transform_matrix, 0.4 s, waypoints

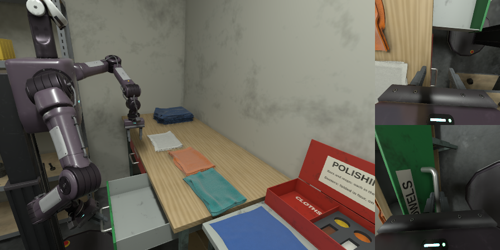R 168 -202 717, 66 -2 -75, -75 2 -66, 12. L 395 112 959, -1 1 -100, -100 4 1, 56. Base. Camera 187 -972 1441, 43 84 -34, 89 -45 3
right matrix: -0.028 -0.753 0.658 0.168 -1.000 0.020 -0.020 -0.202 0.002 -0.658 -0.753 0.717; gripper: 0.012
left matrix: -0.040 -0.999 -0.008 0.395 -0.999 0.040 0.009 0.112 -0.009 0.008 -1.000 0.959; gripper: 0.056
base: 0.000 0.000 0.000

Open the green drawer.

right matrix: -0.029 -0.765 0.643 0.148 -1.000 0.022 -0.018 -0.202 -0.001 -0.644 -0.765 0.716; gripper: 0.000
left matrix: -0.040 -0.999 -0.007 0.394 -0.999 0.040 0.010 0.112 -0.009 0.007 -1.000 0.959
